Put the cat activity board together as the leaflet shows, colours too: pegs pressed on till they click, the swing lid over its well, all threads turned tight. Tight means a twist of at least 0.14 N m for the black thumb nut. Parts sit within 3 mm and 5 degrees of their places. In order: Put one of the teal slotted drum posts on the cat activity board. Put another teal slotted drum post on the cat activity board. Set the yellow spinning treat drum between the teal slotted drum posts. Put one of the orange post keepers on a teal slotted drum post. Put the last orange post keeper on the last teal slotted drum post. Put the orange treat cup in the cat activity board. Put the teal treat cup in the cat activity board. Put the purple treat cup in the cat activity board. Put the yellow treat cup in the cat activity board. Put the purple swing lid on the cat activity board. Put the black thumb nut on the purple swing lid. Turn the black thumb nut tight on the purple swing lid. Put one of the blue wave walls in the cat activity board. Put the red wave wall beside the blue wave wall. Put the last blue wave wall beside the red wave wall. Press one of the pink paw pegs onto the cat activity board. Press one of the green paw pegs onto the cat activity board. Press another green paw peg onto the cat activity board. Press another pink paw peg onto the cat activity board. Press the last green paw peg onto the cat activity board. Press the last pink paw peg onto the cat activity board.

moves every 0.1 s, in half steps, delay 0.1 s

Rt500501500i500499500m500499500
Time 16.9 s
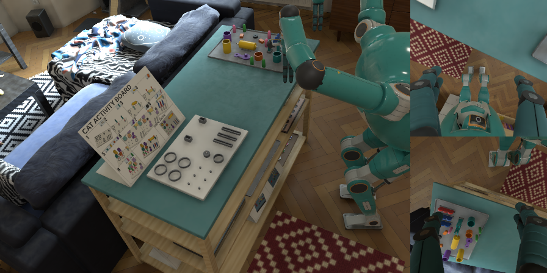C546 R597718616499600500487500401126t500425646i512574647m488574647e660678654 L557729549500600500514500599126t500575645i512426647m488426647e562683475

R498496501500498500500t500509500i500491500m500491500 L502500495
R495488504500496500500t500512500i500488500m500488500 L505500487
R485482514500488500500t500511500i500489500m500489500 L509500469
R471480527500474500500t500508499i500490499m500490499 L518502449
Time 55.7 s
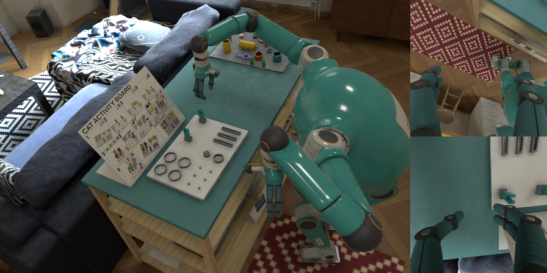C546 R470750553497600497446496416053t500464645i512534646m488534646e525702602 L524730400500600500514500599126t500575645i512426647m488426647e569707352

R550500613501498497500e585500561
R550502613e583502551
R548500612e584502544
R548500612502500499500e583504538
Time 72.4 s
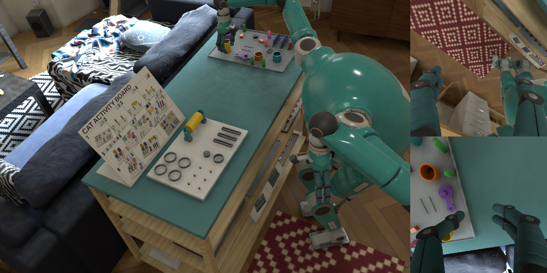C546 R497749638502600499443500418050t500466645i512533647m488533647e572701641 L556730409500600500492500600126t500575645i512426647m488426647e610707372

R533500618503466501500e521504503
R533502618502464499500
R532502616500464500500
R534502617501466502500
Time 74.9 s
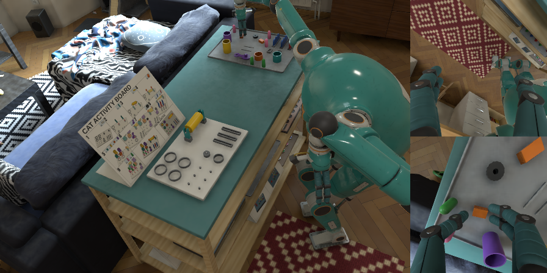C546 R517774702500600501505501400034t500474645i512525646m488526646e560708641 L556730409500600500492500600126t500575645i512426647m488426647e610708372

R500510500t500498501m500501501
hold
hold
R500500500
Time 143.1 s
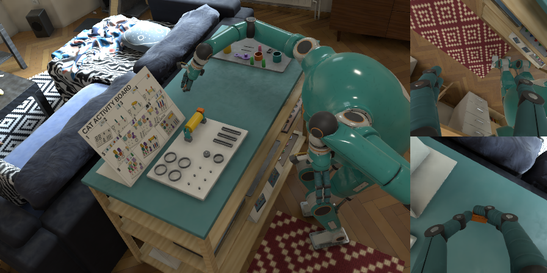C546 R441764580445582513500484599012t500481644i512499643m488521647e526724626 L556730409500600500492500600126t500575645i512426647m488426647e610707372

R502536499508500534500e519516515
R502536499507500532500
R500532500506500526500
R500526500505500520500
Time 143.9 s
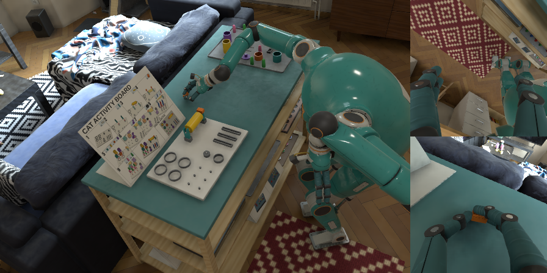C546 R441775580420556519507477597012t500481644i512499643m488521647e531732630 L556730409500600500492500600126t500575645i512426647m488426647e610707372

hold
hold
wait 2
R500502500
R500504500
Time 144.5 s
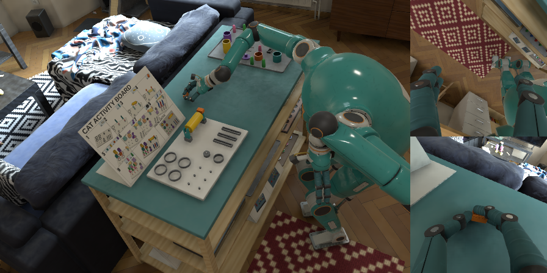C546 R441776580419556519507477597012t500481644i512499643m488521647e531732630 L556730409500600500492500600126t500575645i512426647m488426647e610707372

R501506502
R499504503
R498504501
R499504498
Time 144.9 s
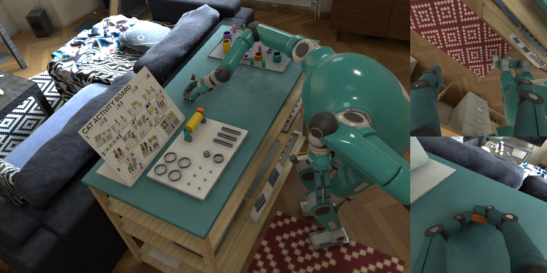C546 R441777580419556519507477597012t500481644i512499643m488521647e531732630 L556730409500600500492500600126t500575645i512426647m488426647e610707372

R502504499
R500504500
R500504500
R500506500t500506499m500488496
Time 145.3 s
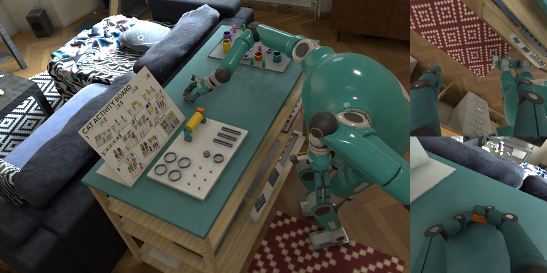C546 R441777580419555519507477597012t500481644i512499643m488520646e531733630 L556730409500600500492500600126t500575645i512426647m488426647e610707372

R500506500
R500500500
hold
hold
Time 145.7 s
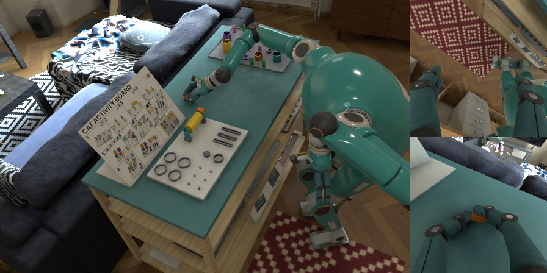C546 R442778580419556519507477597013t500480645i512499643m488520646e531733629 L556730409500600500492500600126t500575645i512426647m488426647e610707372

hold
hold
hold
Rt500505499i500499500m500493498
Rt500501500i500499500m500499500
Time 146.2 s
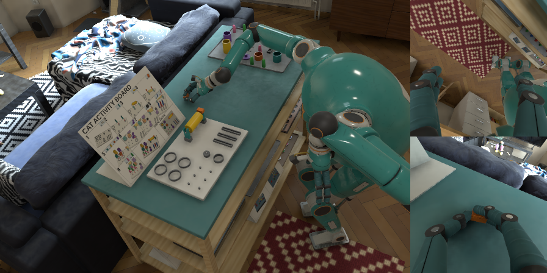C546 R442778580419556519507477597013t500480645i512499643m488520646e531733629 L556730409500600500492500600126t500575645i512426647m488426647e610707372

Rt500499500i500501500m500501500
Rt500497500i500504500m500503500
R498500501t500496500i500505501m500503500
Rt500494500i500511501m500506500
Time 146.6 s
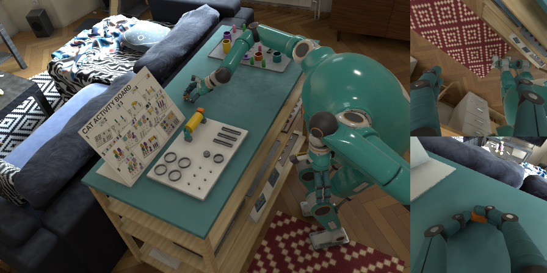C546 R442778580419556519507477597017t500478645i512500643m488522646e531733629 L556730409500600500492500600126t500575645i512426647m488426647e610707372

Rt500485500i500523503m500512500
Rt500484499i500524502m500509500
Rt500484499i500521502m500504500
Rt500488500i500513501
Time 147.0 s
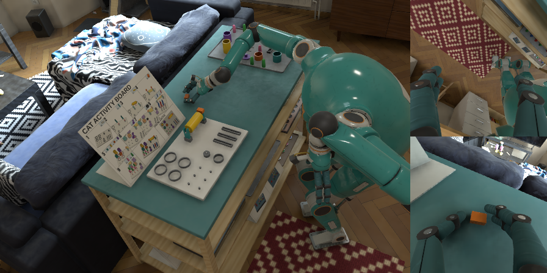C546 R441777580419555519507477597043t500466645i512522646m488532646e531733630 L556730409500600500492500600126t500575645i512426647m488426647e610707372

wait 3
Rt500496501
Rt500497501
hold
R504504498t500498501
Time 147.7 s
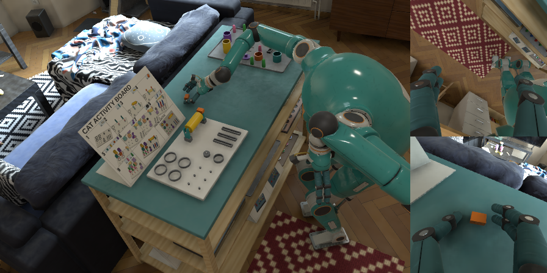C546 R441777580419555519507478597053t500461645i512531646m488531647e531733630 L556730409500600500492500600126t500575645i512426647m488426647e610707372

R508498498t500498501
R516492497t500499501
R522482496t500500501
R526476494t500505500
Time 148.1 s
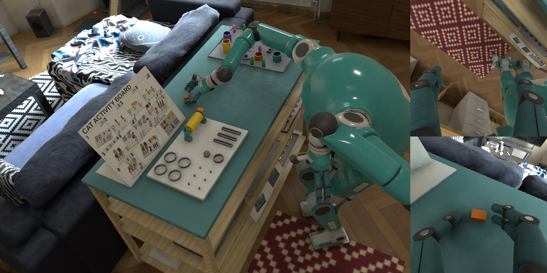C546 R444776580419556519507477597054t500460646i512531646m488531647e532732630 L556730409500600500492500600126t500575645i512426647m488426647e610707372

R522476494500500496500t500507499
R516480497498502492500
R510486497497500484500
R506490499496500478500t500502500
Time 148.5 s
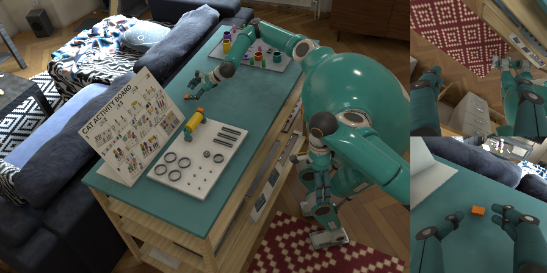C546 R448771579422559519507478597048t500466645i512531646m488531647e533729631 L556730409500600500492500600126t500575645i512426647m488426647e610707372

R502488499493500472500
R502486499491500469500
R502486499491500464500
R499488498491500464500
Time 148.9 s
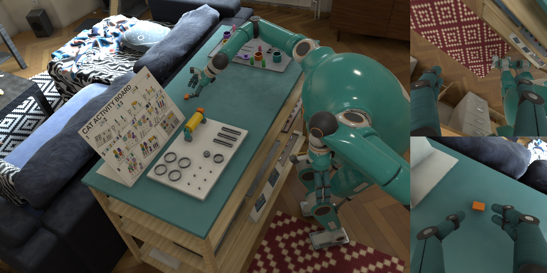C546 R449769579436575516502482598047t500467645i512531646m488531647e531726630 L556730409500600500492500600126t500575645i512426647m488426647e610707372

R496488500491500464500e474488479
R494490501491500464500e473488477
R493490499491500464500
R489492501492500466500
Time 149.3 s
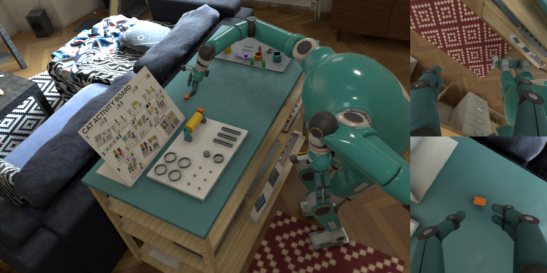C546 R449767579458590510498488599047t500467645i512531646m488531647e526723626 L556730409500600500492500600126t500575645i512426647m488426647e610707372

R487494502492500466500
R487494504492500466500
R486496503491500469500
R486498503493500472500
